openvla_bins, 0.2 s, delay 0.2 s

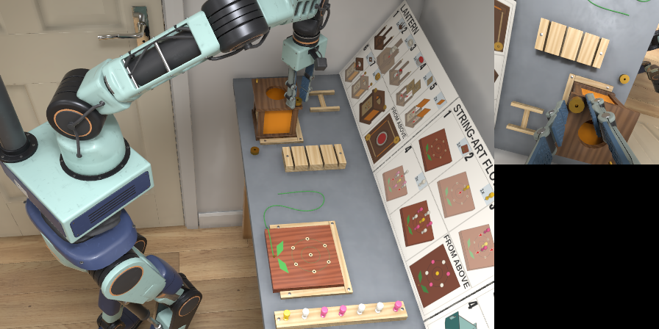R 134 -179 1375, -3 66 75, -79 45 -42, 34. Base. Camera 1061, 3 -66 -75

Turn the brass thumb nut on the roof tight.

128 129 128 131 69 61 63 128 128 128
